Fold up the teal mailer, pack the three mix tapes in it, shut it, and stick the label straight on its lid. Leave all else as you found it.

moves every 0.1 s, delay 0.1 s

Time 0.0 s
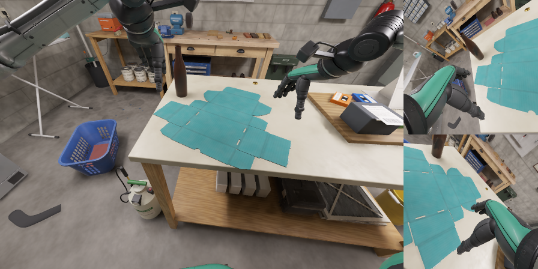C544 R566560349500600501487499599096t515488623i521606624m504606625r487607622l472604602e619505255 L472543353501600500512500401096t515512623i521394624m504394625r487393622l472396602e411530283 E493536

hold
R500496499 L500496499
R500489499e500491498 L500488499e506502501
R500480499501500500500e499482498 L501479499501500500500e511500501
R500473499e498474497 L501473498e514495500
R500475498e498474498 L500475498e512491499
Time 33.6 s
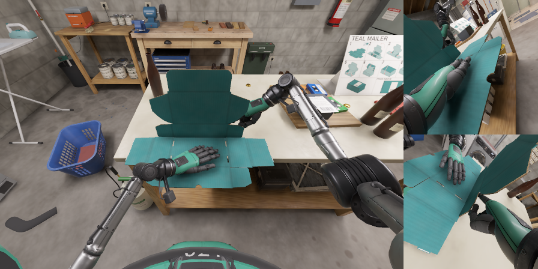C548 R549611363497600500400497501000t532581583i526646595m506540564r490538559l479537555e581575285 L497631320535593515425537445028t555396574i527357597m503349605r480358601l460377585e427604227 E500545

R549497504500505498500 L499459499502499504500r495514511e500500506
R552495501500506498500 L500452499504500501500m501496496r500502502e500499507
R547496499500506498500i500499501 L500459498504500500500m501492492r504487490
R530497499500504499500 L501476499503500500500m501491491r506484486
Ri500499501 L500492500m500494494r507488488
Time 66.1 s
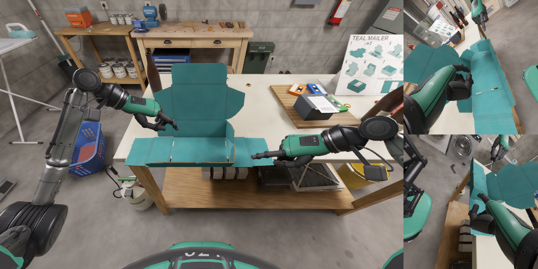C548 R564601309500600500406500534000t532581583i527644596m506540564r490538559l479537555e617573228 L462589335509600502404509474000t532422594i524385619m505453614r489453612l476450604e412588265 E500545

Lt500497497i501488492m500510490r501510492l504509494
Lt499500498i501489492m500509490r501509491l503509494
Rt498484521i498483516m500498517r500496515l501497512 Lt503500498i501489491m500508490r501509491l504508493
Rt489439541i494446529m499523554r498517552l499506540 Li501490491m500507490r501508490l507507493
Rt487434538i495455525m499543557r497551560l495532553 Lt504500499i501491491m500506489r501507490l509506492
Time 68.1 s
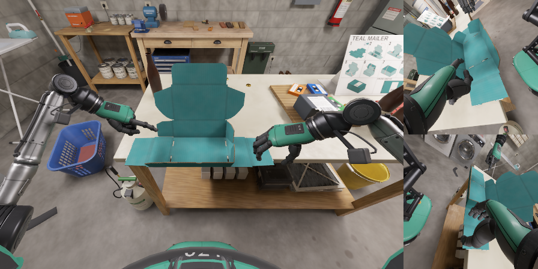C548 R551594313500600500404500528054t515512624i521582625m504582625r487583621l473591609e618570240 L433600339498600499402498481000t532417588i527357597m506468572r492472569l482473574e400582262 E500545

R449499527500492501500t500506500i500495500m500499500l500493500 L465512506499502504500m500497497r499498497l502499496
R449499526501493501500t500502500i500499500m500498500l500498500 L480507502m500497497r499497497l501499496
R450499526501493500500t500505500i500497500l500498500 L493502500m500497497r500497497l501499496
R450499525501493500500t500499500i500501500 L499500500500500501500m500497497r500497497l501499496
R450499526501492501500 Lm500497497r499497497l501499496
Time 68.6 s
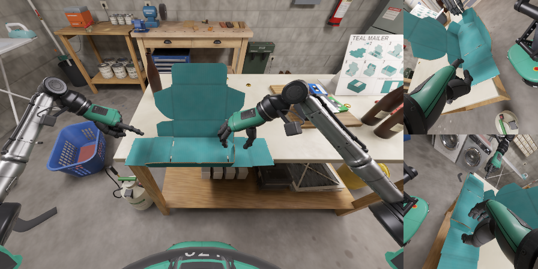C548 R525594327501600499401501515048t515516624i521578625m504580625r487580621l472583609e600579266 L420605341494600498402494483000t532417588i527357597m506463567r491468564l482471568e397578262 E500545

R450499526501492501500 Lr499497497l501499497
R457508523501494501500 Lr499497498l501498497
R469522519501496501500 Lr499497498l501498497
R483536514 Ll500498497
R494544511501499501500 Ll500498497
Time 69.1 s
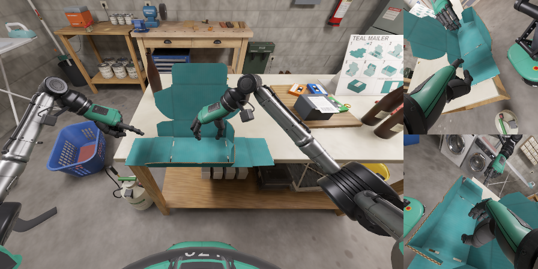C548 R505600338500600499400500504050t515514624i521579625m504580625r487580621l472582609e581579281 L421605341493600498402493483000t532417588i527357597m506460564r490463559l481469563e397578262 E500545

R499542507 Ll500498497
R500534504 Ll500498497
R500522503 Ll500498497
R500515501 Ll500498497
R500509500 Ll500498497
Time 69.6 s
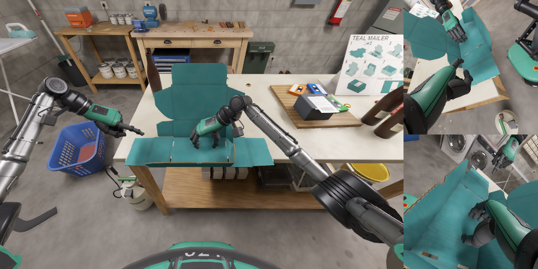C548 R504616342499600500400499504050t516514624i521579625m504580625r487580621l472582609e578583279 L420605341493600498402493483000t532417588i527357597m506460564r490462559l480466558e397578263 E500545

Rt499501500 Ll500498498
L500501501l500498498
Rt499502500 Ll500498498
hold
Ri501501500
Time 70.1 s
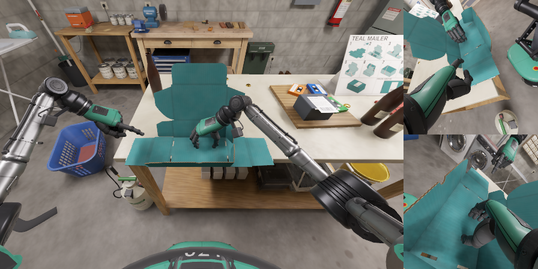C548 R504616342499600500400499504050t516513624i521579625m504579625r487580621l472582609e578583279 L420605341493600498402493483000t532417588i527357597m506460564r490462559l479463555e397578263 E500545

Rt498502500
hold
Rt498503501i500501501
Rm499501501 L500500502
L500500503
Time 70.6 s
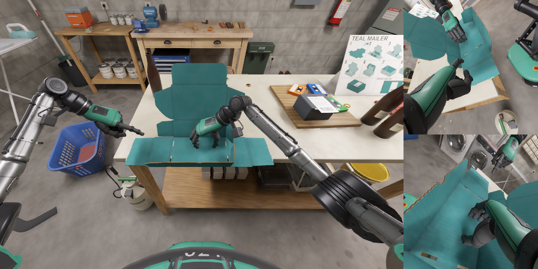C548 R504616342500600501400499504050t516513625i521579625m504579625r487580621l472582609e578583279 L420605341493600498402493483000t532417588i527357597m506460564r490462559l479463554e397578263 E500545

Ri501502500
R501510500t498503500
Rm501500500
Ri500501500 L500503504500498500500
Rt497503499 L499513517500492500500
